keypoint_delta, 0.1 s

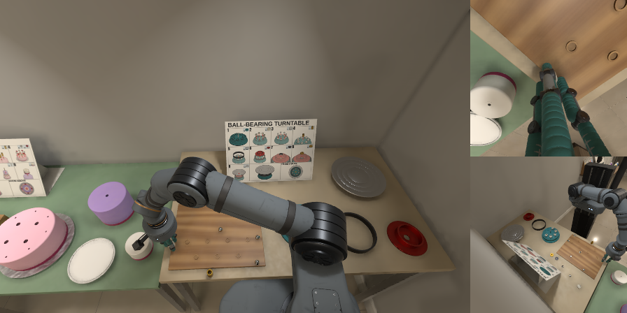R -247 852 332, 0 100 0, 100 0 3, 24. Base. Camera 882, 0 73 68, 100 0 0

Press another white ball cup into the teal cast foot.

R500500500510500500490500500 B500500500
